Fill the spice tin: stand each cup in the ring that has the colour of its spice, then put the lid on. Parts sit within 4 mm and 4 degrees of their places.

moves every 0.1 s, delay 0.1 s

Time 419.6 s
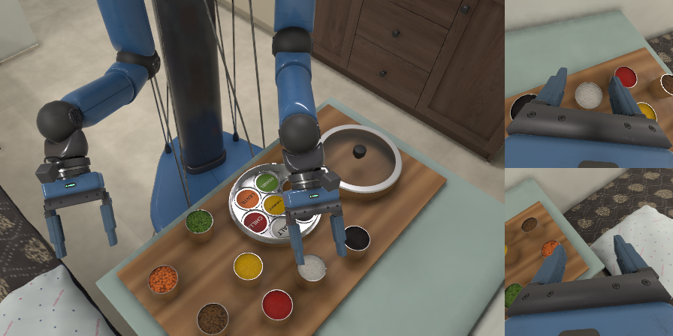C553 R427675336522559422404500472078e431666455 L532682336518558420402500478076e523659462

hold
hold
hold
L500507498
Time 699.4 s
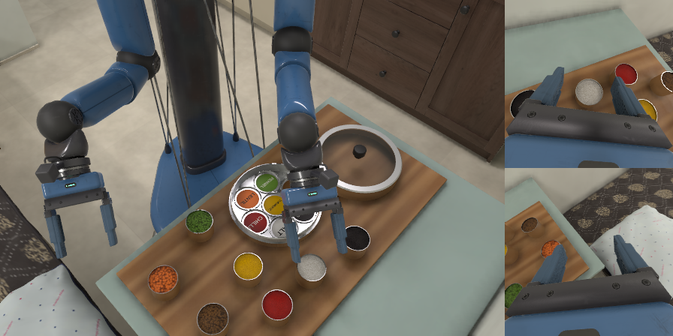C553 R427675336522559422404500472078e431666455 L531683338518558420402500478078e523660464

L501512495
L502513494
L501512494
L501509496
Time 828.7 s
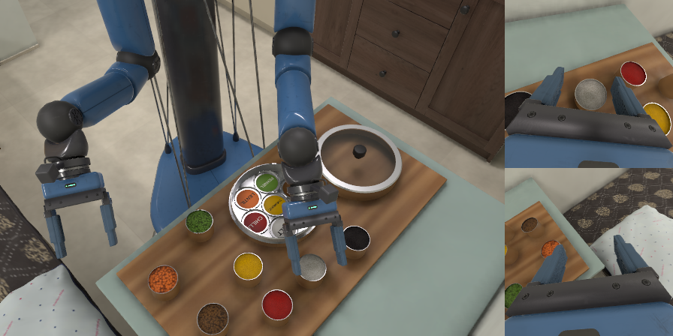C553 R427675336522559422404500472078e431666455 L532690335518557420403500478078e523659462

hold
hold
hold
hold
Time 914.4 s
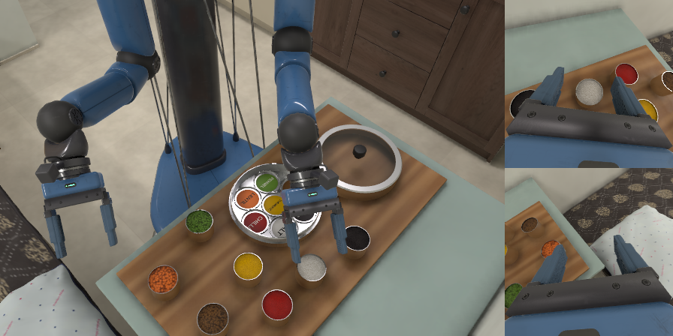C553 R427675336522559422404500472078e431666455 L531685337518558420402500478078e523660464

L501512494
L501509496
L501506498500500501467
L500503499
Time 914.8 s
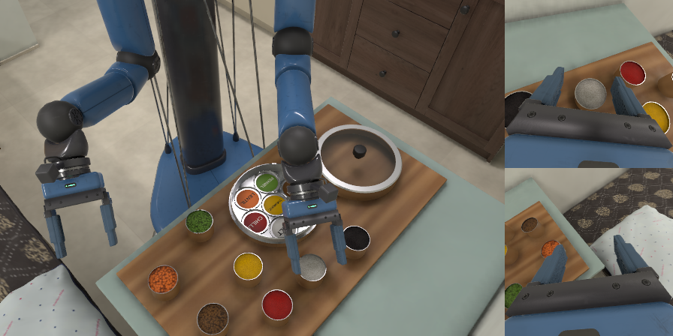C553 R427675336522559422404500472078e431666455 L532690335518558420402501478078e523659462

L500501499500500500500
hold
L500500500
hold
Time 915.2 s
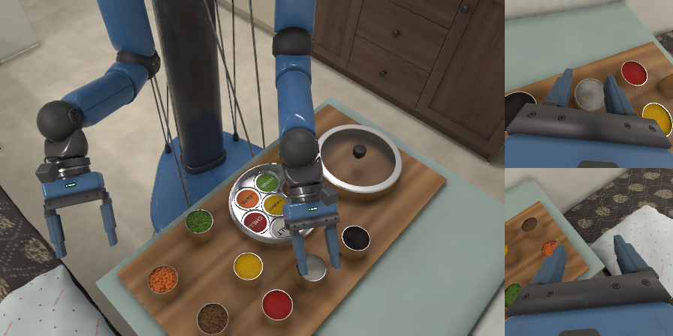C553 R427675336522559422404500472078e431666455 L532691334518558420402500478046e523659461

hold
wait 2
L500492500
L500484501500500500533
L499479504
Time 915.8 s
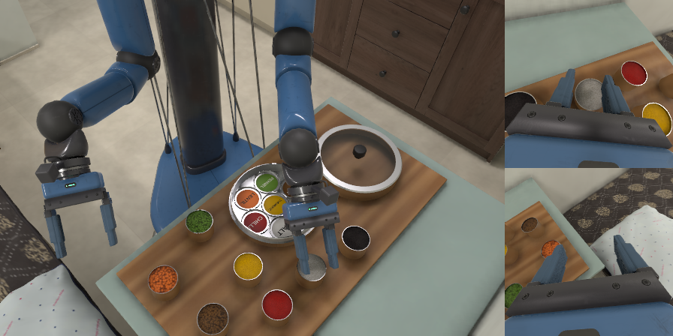C553 R427675336522559422404500472078e431666455 L532690334518558420402500478045e523659461

L498478508
L498489508
L499501506
L500504503
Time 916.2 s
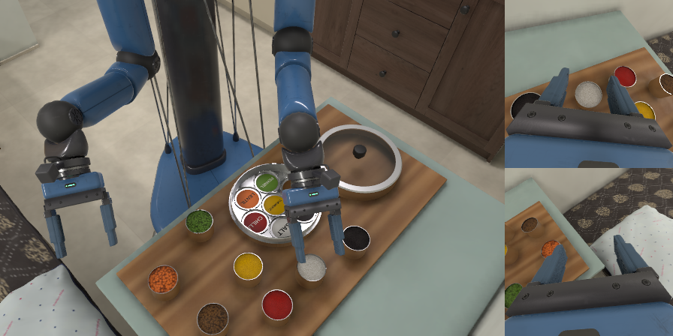C553 R427675336522559422404500472078e431666455 L531682337518558420402500478070e523659463

hold
hold
hold
L500506498
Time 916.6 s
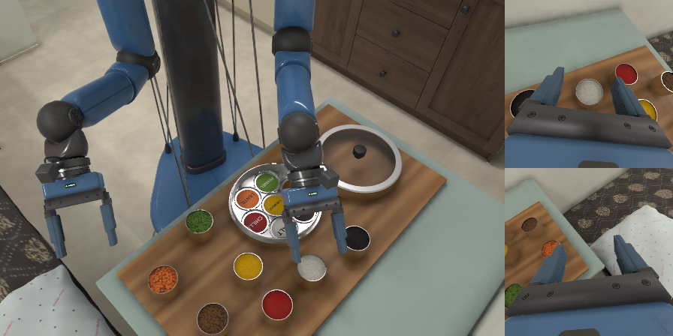C553 R427675336522559422404500472078e431666455 L531683338518558420402500478078e523660464

L501513495
L501514494
L501512494
L501509496
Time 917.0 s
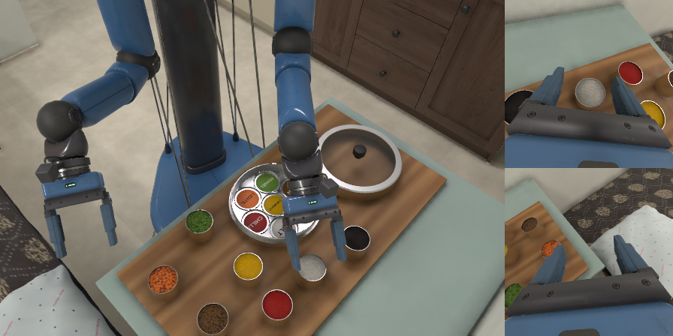C553 R427675336522559422404500472078e431666455 L532688336518558420402500478078e523659463

L501506497500500500467
L500503499
L500502500
L500501500
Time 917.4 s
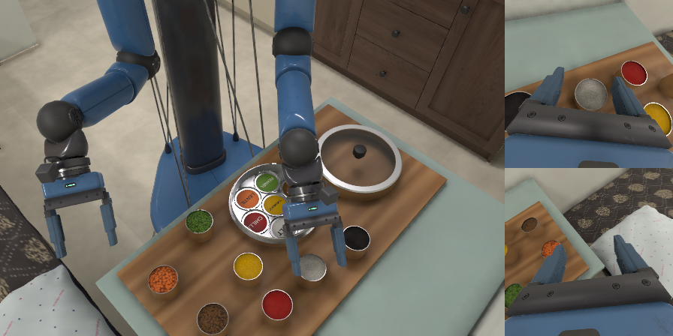C553 R427675336522559422404500472078e431666455 L532691335518558420402500478074e523659461

hold
hold
hold
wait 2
L500492500
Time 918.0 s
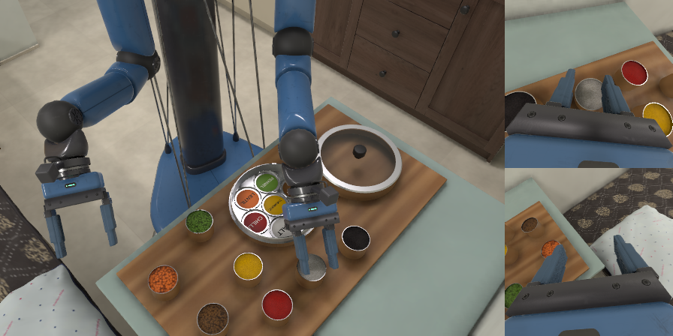C553 R427675336522559422404500472078e431666455 L532691335518558420402500478045e523659461

L500484501500500500533
L499478504
L498478507
L498489508
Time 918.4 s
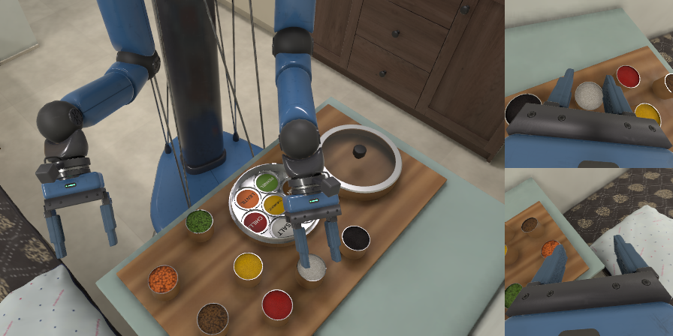C553 R427675336522559422404500472078e431666455 L532684336518558420402500478056e523659462

L499501507
L500504503
hold
hold
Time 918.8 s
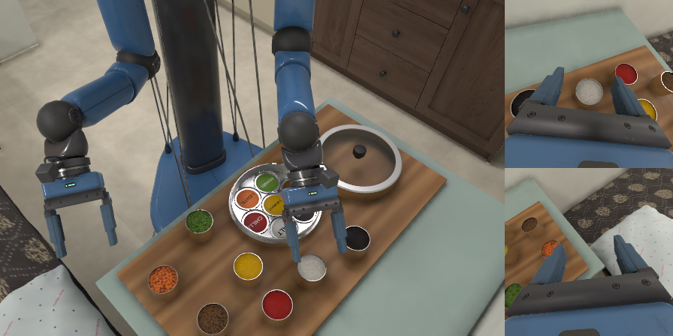C553 R427675336522559422404500472078e431666455 L531683338518558420402500478078e523660464

hold
L500506498
L501513495
L501514494
L501512494
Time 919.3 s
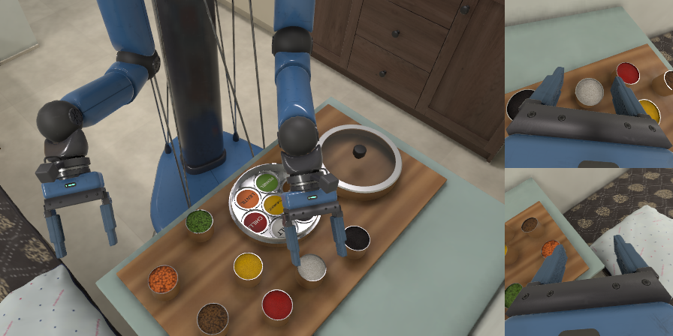C553 R427675336522559422404500472078e431666455 L531686337518558421402500478078e523659463

L501509496
L501506498500500500467
L500503499
L500502499
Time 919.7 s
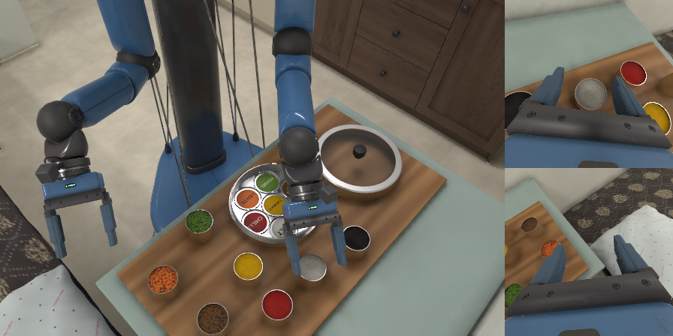C553 R427675336522559422404500472078e431666455 L532690335518558421402500478078e523659461

hold
hold
hold
hold
